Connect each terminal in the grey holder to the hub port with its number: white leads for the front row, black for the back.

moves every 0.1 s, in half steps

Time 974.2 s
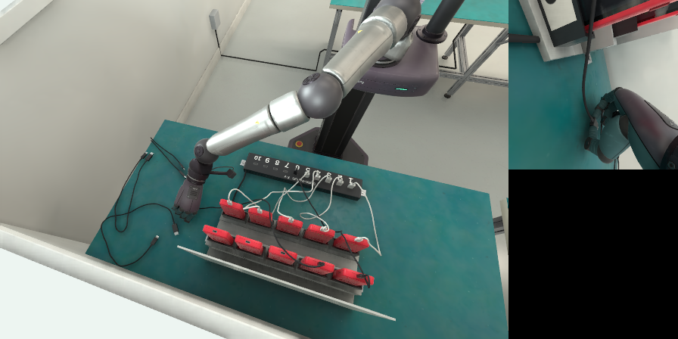C563 R429688309444582493501492400004t516532606i518559608m506544572r490541564l479539558e530602348

Rm500500497r500500497l501500497
Rt502502499m500500497r500500497l500500498
hold
Rm500500497r500500497l500500498
hold
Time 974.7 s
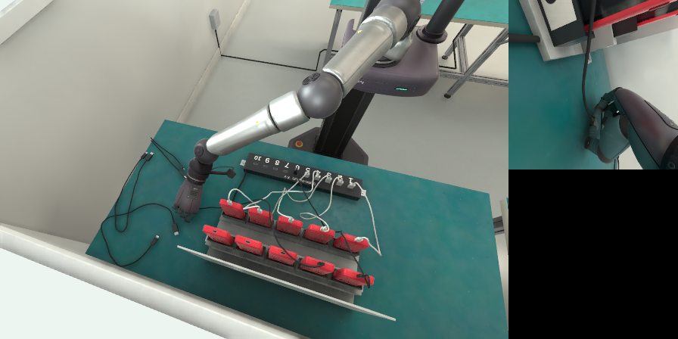C563 R429688309444582493501492400004t516533606i518560608m506544567r490541559l479539554e530602348

Rm500500497r500501498l501501498
R502504501
R502494501
R502484501m500501499r500501499l500501499
R503474500
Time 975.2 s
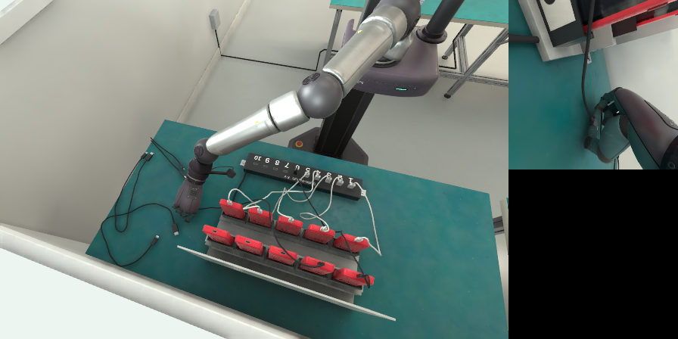C563 R429688309444582493501492400004t517533606i518560608m506544565r490542558l479541552e530601348

R502464501t501501499
R502458501t499500499i500496499m500500501r500500501l500500501
R500458503m500499502
R502466501m500499503r500500502l500499502
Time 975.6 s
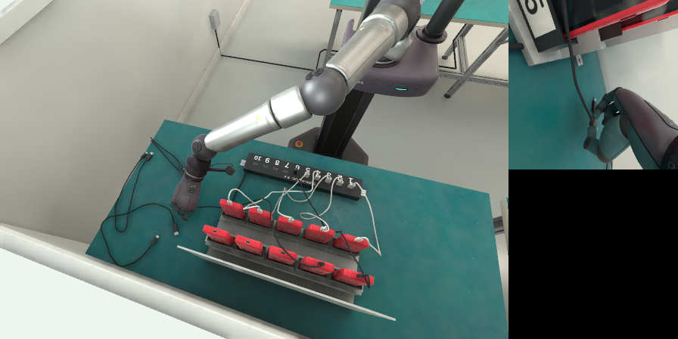C563 R429682308444582493501491400005t517532606i518559608m506544566r490542559l479541553e531597347

Rt500501499
hold
hold
hold
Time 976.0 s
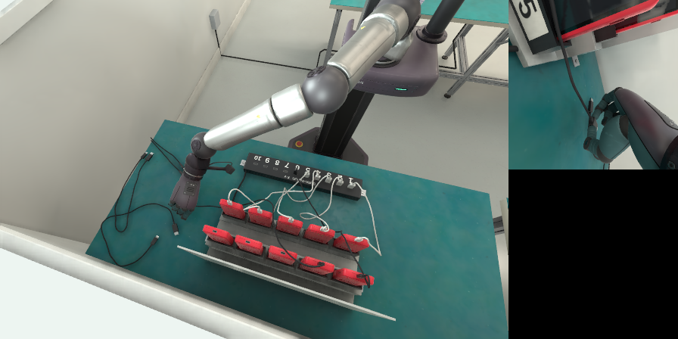C563 R429680309444582493501492400004t517532606i518559608m506544567r490542560l478540554e532596347

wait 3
R521464525501506496500
R539430551502512491500t500504498i501495497r500499501
R554398572501518486500t500507497i502492495m500501499r499500499l500500499e555396473
R562388581500520483500t500509496i502489494m500501498r499501498l500501498
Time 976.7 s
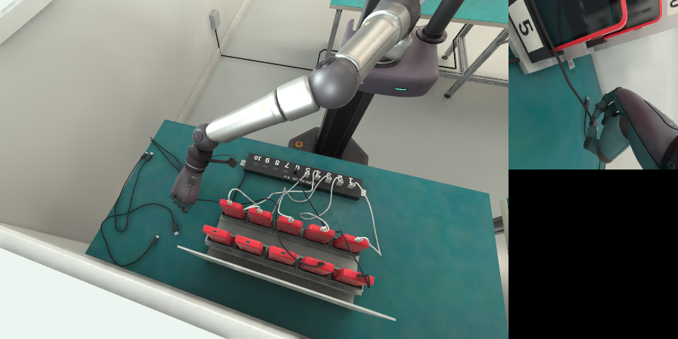C563 R433673314446584495496492400004t517532606i518559608m506544567r490541560l478540554e536587345

R560382581501522481500t501511494i503487492m500500497r500501497
R556376576501522481500t501513493i503485491m500500497l500501498
R546368569500524480500t501514492i501484490r500501498
R539360561500524480500t502516491i498484489
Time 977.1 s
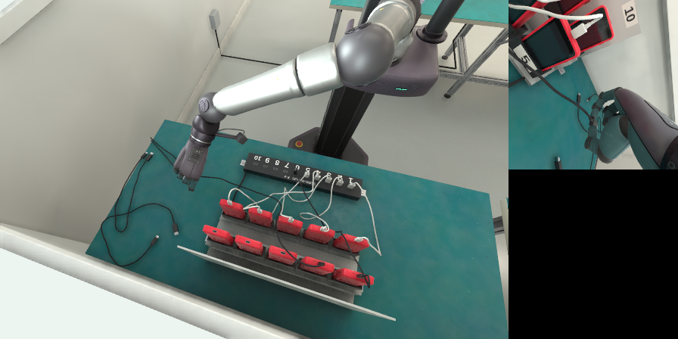C563 R441655325454589501484493402004t515533606i520559608m506544564r490543557l478541552e544570343

R531354555498524479500t503517490i502482487m500501499e547404520
R528350550498524479500e546414522
R525348551497526478500
R523356547497526480500
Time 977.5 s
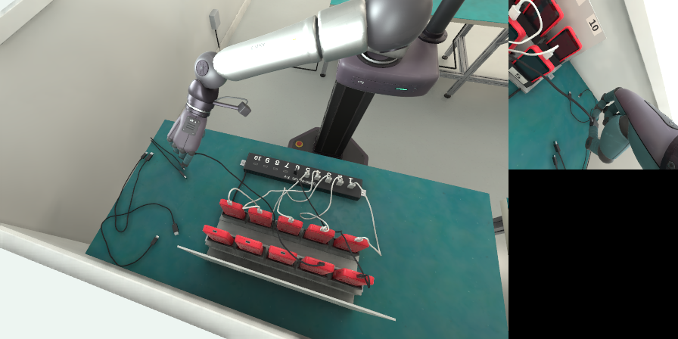C563 R446633333463593505471494404004t515533607i519559609m506545563r490543556l478542551e551556347

R518392536497520483500
R511436523
Rt504515491i503483488r500500499l500500499
Rt504510494i502487492m500500499l500501499
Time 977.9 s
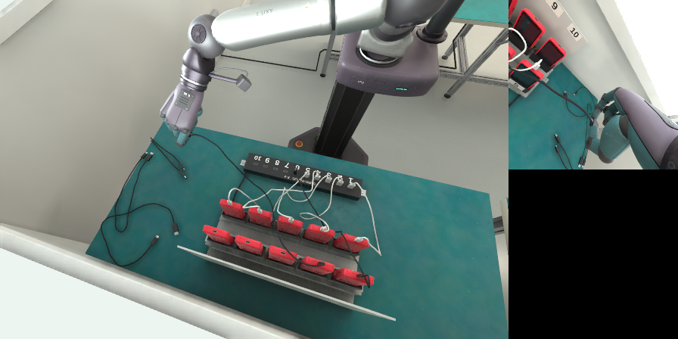C563 R449620337471595506463495407004t515533607i519559609m506545563r490543556l478542551e555549349

Rt503506496i501490494
hold
hold
hold
